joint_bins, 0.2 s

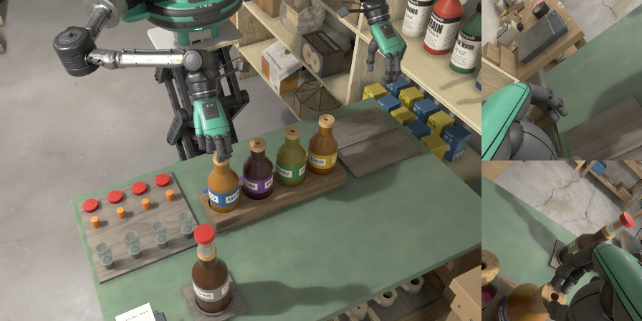R joints 85 42 -79 95 53 -79 61, 584 -160 233, 0 -1 -100, 99 -14 0, 15, tips 15 33 124, 24 63 125, 6 63 125, -10 40 66, -22 39 60. L joints 96 76 -88 107 -110 65 -140, 520 342 257, 0 -1 -100, -100 -7 0, 53, tips 15 -13 124, 24 -80 126, 7 -81 125, -10 -40 66, -22 -40 59. Torso joints 342. Base. Camera 1367 -437 1043, -65 27 -71, 41 91 -3

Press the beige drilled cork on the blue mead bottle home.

130 128 130 130 130 124 127 62 128 127 128 128 128 128 128 128 128 128 128 128 128 128 128 128 130 128 130 128 128 128 140 128 128 128 128 128 128 128 128 128 128 128 128 128 128 128 128 128 128 128
